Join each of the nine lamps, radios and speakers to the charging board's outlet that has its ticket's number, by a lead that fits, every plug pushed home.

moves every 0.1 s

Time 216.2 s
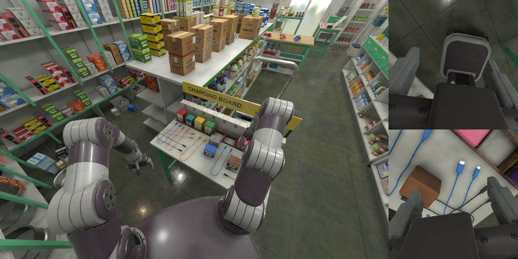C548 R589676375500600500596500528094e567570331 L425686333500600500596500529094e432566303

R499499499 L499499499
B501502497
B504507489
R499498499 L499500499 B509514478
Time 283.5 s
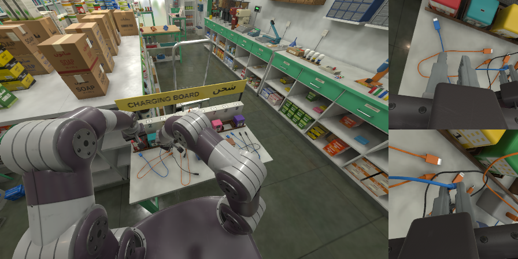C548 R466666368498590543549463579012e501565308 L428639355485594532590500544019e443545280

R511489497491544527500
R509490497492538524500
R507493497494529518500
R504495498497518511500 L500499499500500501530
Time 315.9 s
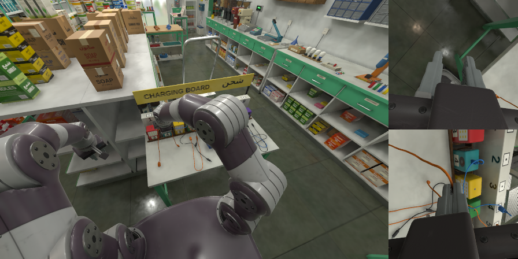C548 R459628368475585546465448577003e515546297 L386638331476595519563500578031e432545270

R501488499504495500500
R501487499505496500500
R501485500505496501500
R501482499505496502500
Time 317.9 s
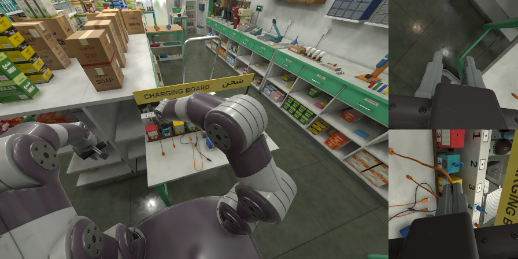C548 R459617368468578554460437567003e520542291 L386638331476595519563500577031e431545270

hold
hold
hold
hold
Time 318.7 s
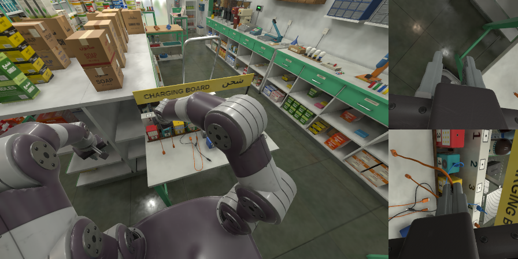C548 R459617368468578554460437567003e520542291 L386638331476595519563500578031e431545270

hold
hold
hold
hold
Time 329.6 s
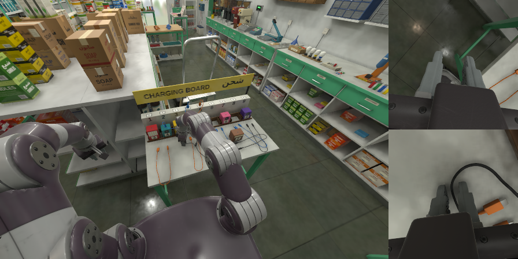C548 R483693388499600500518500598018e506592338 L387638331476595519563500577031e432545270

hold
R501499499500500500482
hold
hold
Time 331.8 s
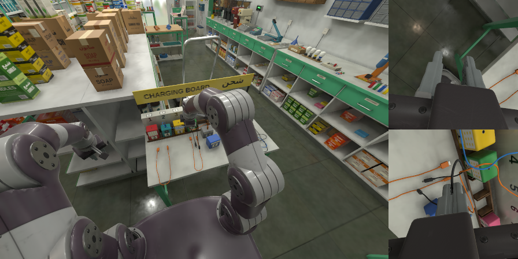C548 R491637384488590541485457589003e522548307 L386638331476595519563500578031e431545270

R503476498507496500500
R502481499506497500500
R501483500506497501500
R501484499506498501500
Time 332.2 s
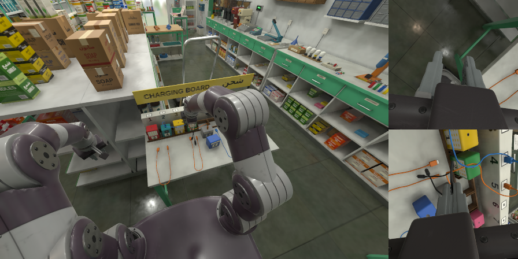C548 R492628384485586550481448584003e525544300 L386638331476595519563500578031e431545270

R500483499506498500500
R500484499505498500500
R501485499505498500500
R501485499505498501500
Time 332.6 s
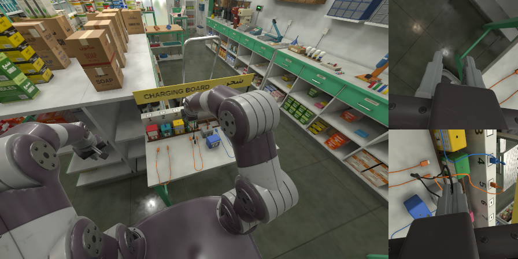C548 R492622384484582555479442579003e527542296 L386638331476595519563500578031e431545270

R500486499505498501500
R501488499504499500500
R501491499503499500500
hold
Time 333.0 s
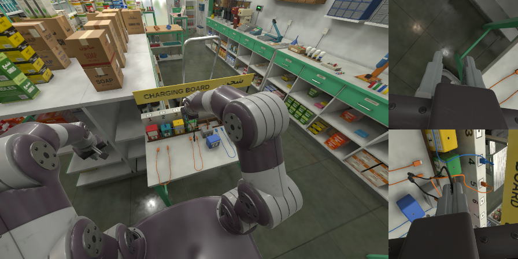C548 R492617384482578560477437574003e528541293 L386638331476595519563500578031e431545270

R500497500501500500500
hold
hold
hold
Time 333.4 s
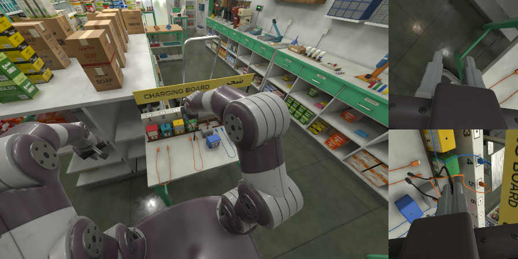C548 R492616384482577561477436574003e528541292 L386638331476595519563500577031e431545270

hold
hold
hold
hold
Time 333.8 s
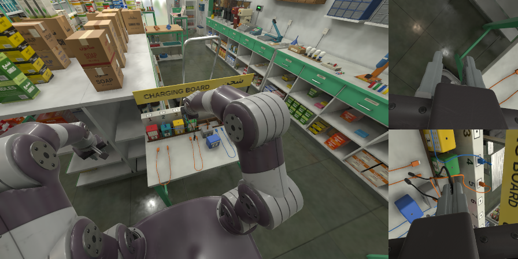C548 R492616384482577561477436574003e528541292 L386638331476595519563500577031e431545270

hold
hold
R501498499
R501495500501500501500
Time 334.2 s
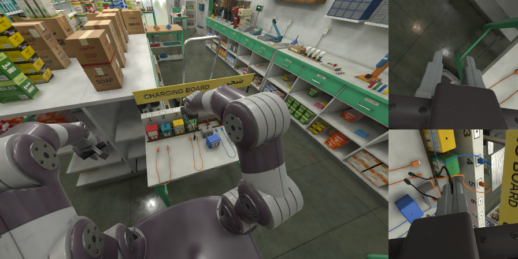C548 R492616384482577561477436574003e528541292 L386638331476595519563500577031e431545270

R502492501502500501500
R503488502504500501500
R503484504505500501500
R503481505505500502500
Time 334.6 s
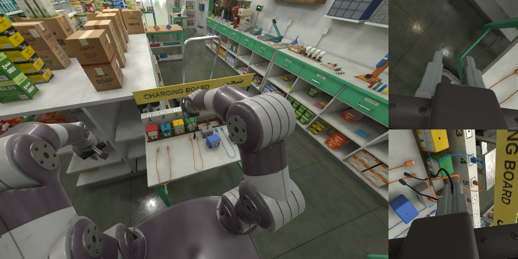C548 R493612385481574564478433571003e530540290 L386638331476595519563500577031e431545270

R503478506506500502500
R504477507507500502500
R504477507507500502500
R504476506507500502500
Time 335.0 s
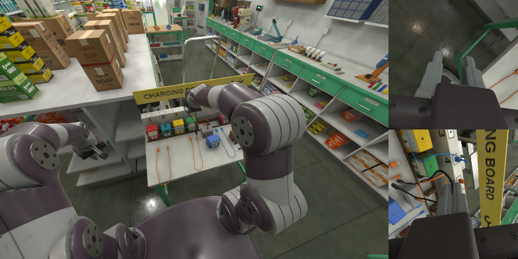C548 R494602389478567571480426564003e531539288 L386638331476595519563500577031e431545270

R504476506507500502500
R504476506506500502500
R504476506506500502500
R504478506507500502500
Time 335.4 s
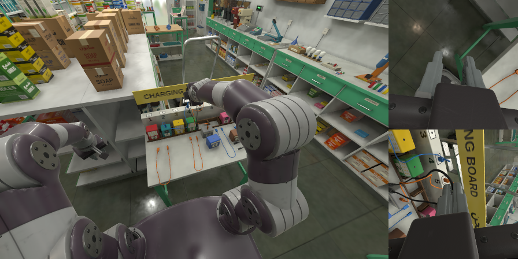C548 R495594392477561576482420558003e533538285 L386638331476595519563500577031e431545270

R504480505506500502500
R504482504505500502500
R503486503504500501500
R502490502503500501500
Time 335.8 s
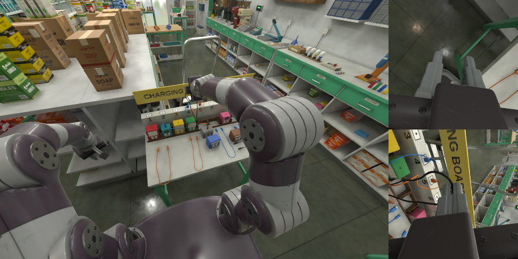C548 R497586394475554581484416551003e533537284 L386638331476595519563500577031e431545270

R502494500
R501497499
hold
hold
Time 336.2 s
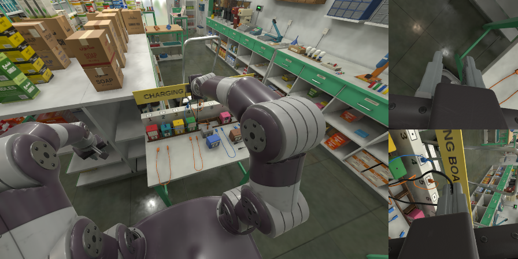C548 R497584395475552582485415550003e534537284 L386638331476595519563500577031e431545270

hold
hold
hold
R501496499501500500500
R501493500
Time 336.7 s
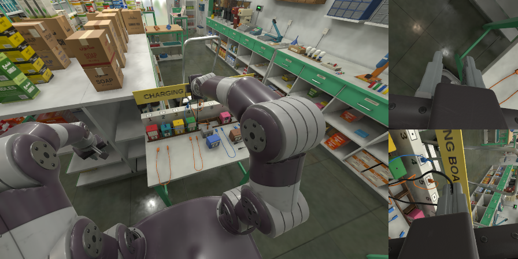C548 R497584395475552582485414549003e534537284 L386638331476595519563500577031e431545270

R502489500502500501500
R502485501504500501500
R502481502505500501500
R502479502505500501500
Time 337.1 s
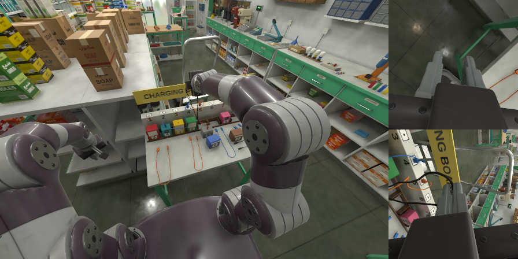C548 R497579395474548584486412546003e534536283 L386638331476595519563500577031e431545270

R503479502504500502500
R503478502505500502500
R502479502505500501500
R502480502505500501500
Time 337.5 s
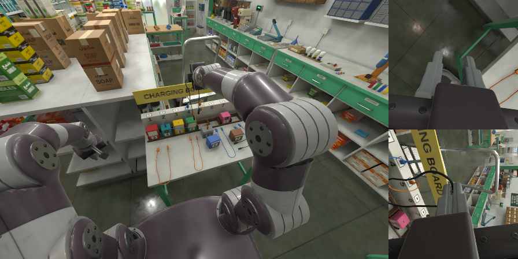C548 R498569397473541587488409539003e535536281 L386638331476595519563500577031e431545270

R502483501504500501500
R502487501503500501500
R501492500
hold
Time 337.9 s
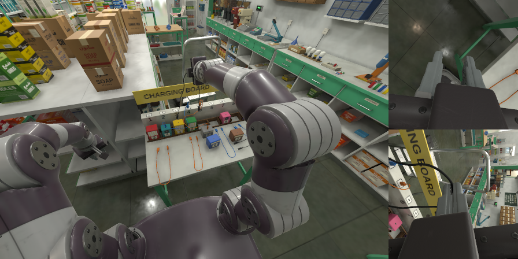C548 R498564398473537589489407536003e535535281 L386638331476595519563500577031e431545270

hold
R501499499
hold
hold
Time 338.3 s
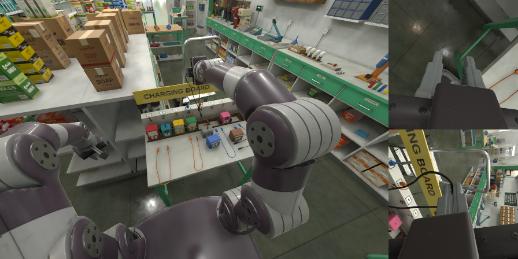C548 R498564398473537589489407536003e535535281 L386638331476595519563500577031e431545270

hold
hold
hold
hold
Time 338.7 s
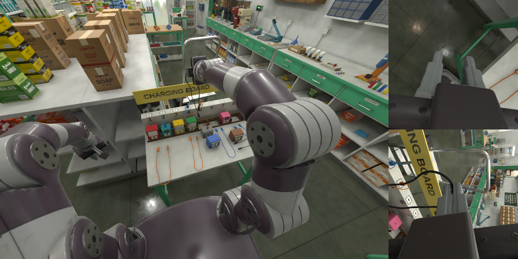C548 R498564398473537589489407536003e535535281 L386638331476595519563500577031e431545270

hold
hold
hold
hold
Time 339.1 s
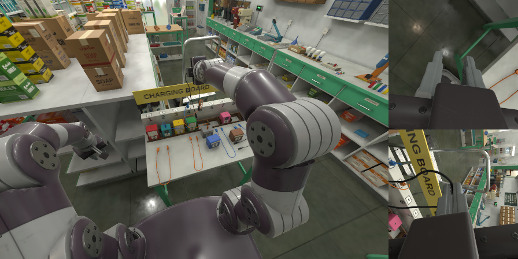C548 R498564398473537589489407536003e535535281 L386638331476595519563500577031e431545270

hold
hold
hold
hold
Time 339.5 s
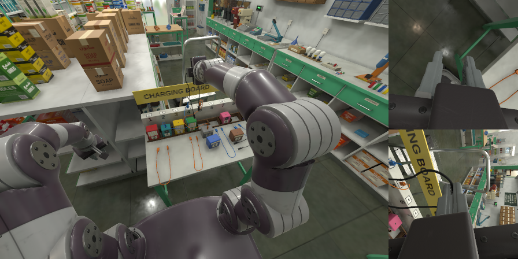C548 R498564398473537589489407536003e535535281 L386638331476595519563500577031e431545270

hold
hold
hold
hold
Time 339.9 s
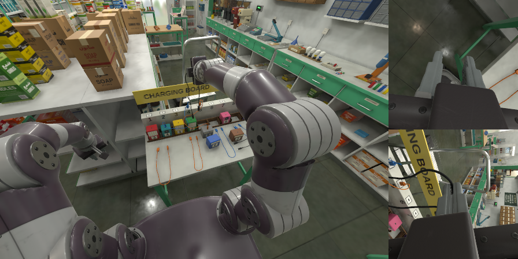C548 R498564398473537589489407536003e535535281 L386638331476595519563500577031e431545270

hold
hold
hold
hold
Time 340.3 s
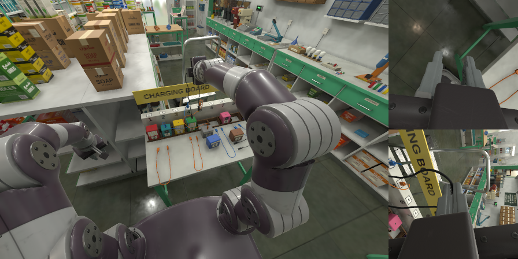C548 R498564398473537589489407536003e535535281 L386638331476595519563500577031e431545270

hold
hold
hold
hold
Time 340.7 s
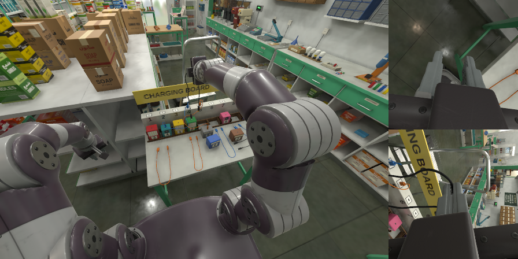C548 R498564398473537589489407536003e535535281 L386638331476595519563500577031e431545270

hold
hold
hold
hold
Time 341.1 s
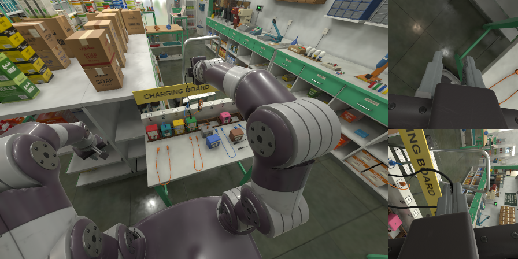C548 R498564398473537589489407536003e535535281 L386638331476595519563500577031e431545270

hold
hold
hold
hold
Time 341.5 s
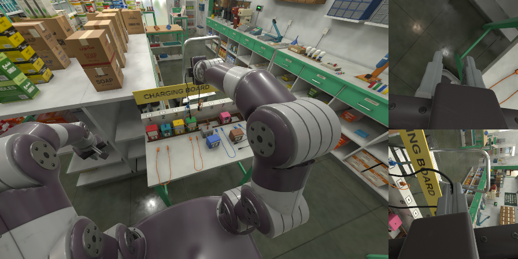C548 R498564398473537589489407536003e535535281 L386638331476595519563500577031e431545270

hold
hold
R494510498497500499500
R487523498494500498500
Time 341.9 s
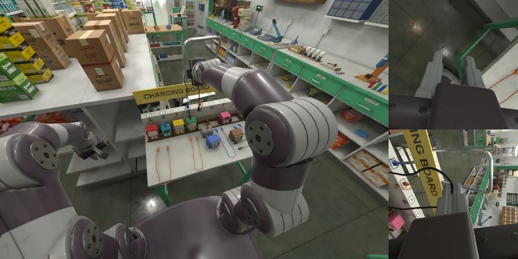C548 R496567398473540588488408538003e535536282 L386638331476595519563500578031e431545270

R480535499491500497500
R475543498489500497500
R473547497487500497500
R474547496487499497500
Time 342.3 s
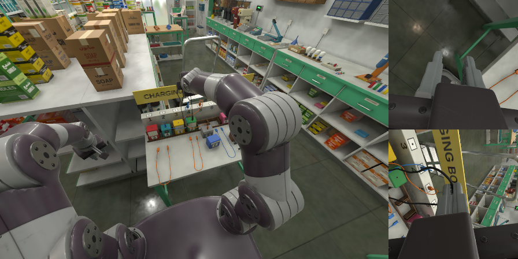C548 R487583398476554581484416551003e530539289 L386638331476595519563501578031e431545270

R474548495487499496500
R475547495488500496500
R474547494488500497500
R476545494488499497500
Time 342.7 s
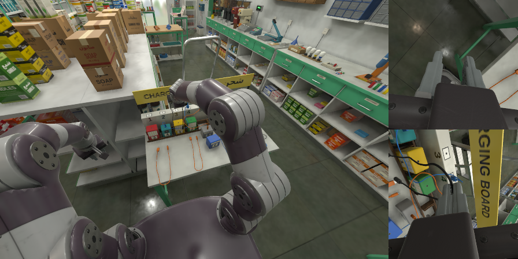C548 R475607396479571567479430568003e522544299 L386638331476595519563500578031e432545270

R482537494490499497500
R488527495493500498500
R495517495495500499500
R500511495496500499500
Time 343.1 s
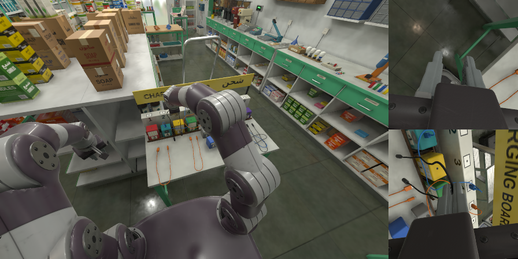C548 R470617394482578560477437574003e516548305 L387638331476595519563500577031e432545270

R502510495496500499500
R502510496496500499500
R503511495496500499500
R504511492496500499500
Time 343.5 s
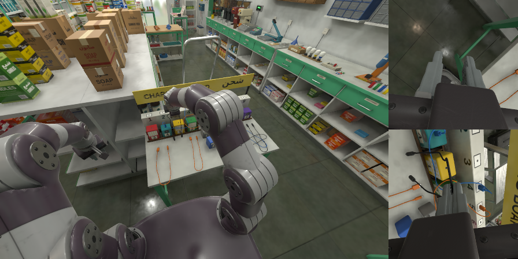C548 R471622393483582555476442578003e515549307 L386638331476595519563500577031e432545270

R506512484496500499500
R508512476495500499500
R509513471495500498500
R510515468494500498500
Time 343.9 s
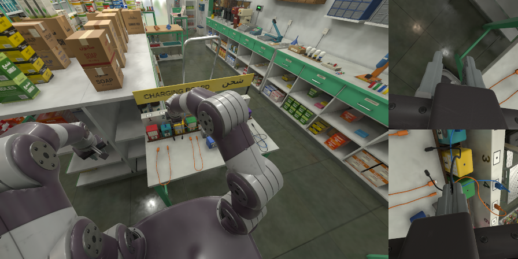C548 R473628384484585550475448581003e516547303 L386638331476595519563500577031e432545270

R511517466494500498500
R512520465493500498500
R511524466492500498500
R511527466492500497500
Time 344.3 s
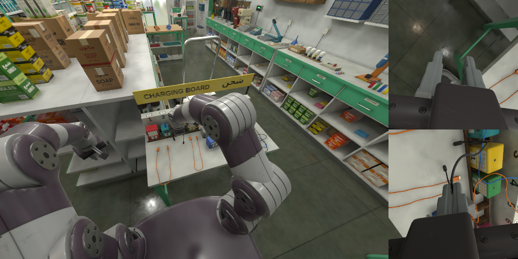C548 R478639368487591540474458587003e518546299 L386638331476595519563500578031e431545270

R511532465491500497500
R512537463490500497500
R513540461489500497500
R513541460489500497500
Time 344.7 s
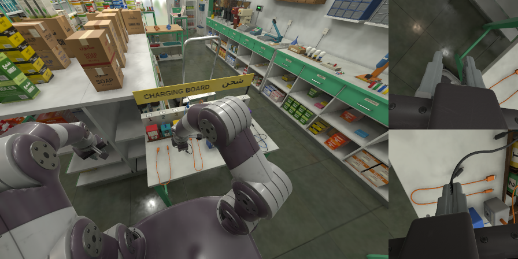C548 R483655352492596527472472592003e517548299 L386638331476595519563500578031e431545270

R513540460489500497500
R513540459489500497500
R513540460489500497500
R513540461489500497500
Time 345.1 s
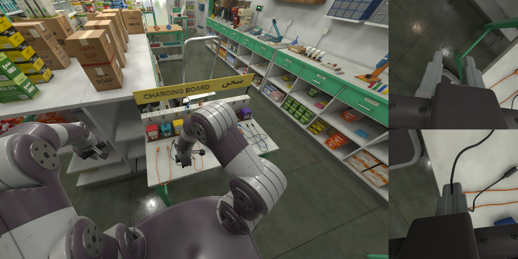C548 R488671337496599513471486595003e512554303 L386638331476595519563500578031e431545270

R511536465491500497500
R509532471493500498500
R507528479494500499500
R505523486
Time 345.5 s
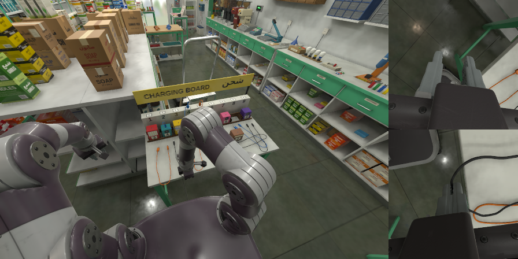C548 R491685325500600501471498596003e506562308 L386638331476595519563500578031e432545270

R503516493498500500500
R501509498500500500522
R501504499500500500500
hold
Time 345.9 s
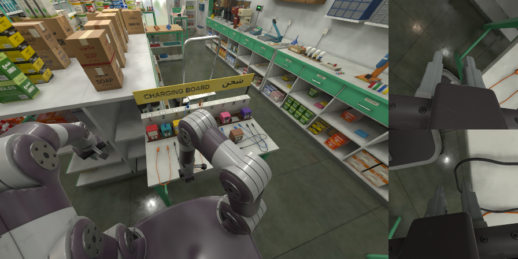C548 R492691323500600500471500596025e504566310 L386638331476595519563500577031e432545270

hold
hold
hold
hold
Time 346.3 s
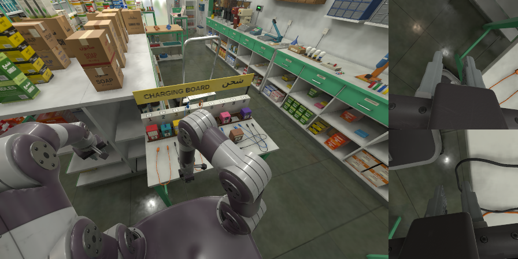C548 R492691323500600500471500596025e504566310 L386638331476595519563500577031e431545270

R500495499
R500488499
R501473500
R501462500
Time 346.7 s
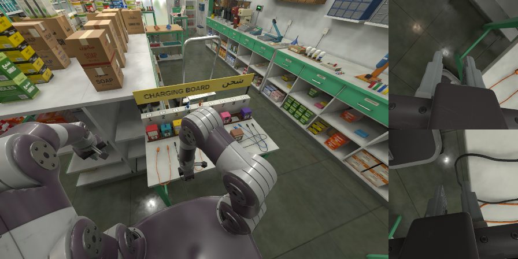C548 R492683323500600500471500596025e506561307 L386638331476595519563500577031e432545270

R501465499
R500473499
R500485500
hold
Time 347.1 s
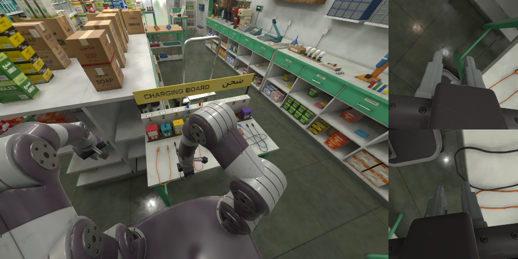C548 R492673323500600500471500596025e511553301 L386638331476595519563500578031e431545270

hold
hold
R501499499 B500499500
B500491500
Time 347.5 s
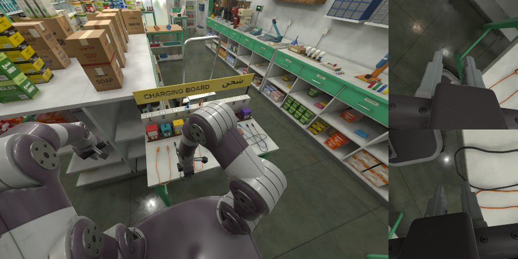C548 R492673323500600500471500596025e512553301 L387638331476595519563500577031e432545270

B501476500
B501461500
B501451500
B501449500
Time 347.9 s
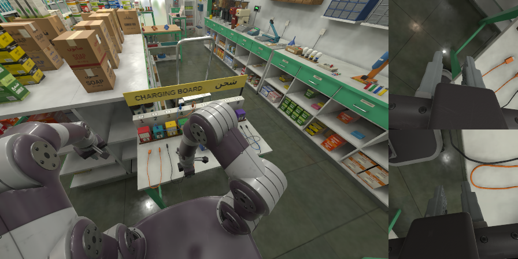C548 R493673324500600500471500596025e513553302 L387638331476595519563500577031e433545270

B501453500
B501466500
B500482500
hold
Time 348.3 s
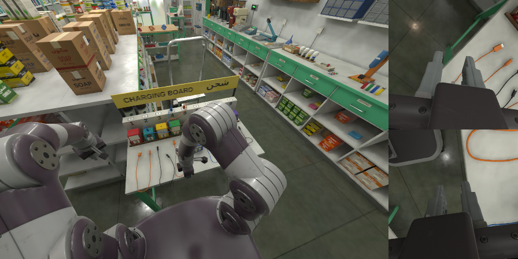C548 R491673323499600500471500596025e509553300 L385638330475595519563501577031e429545269

hold
hold
hold
hold
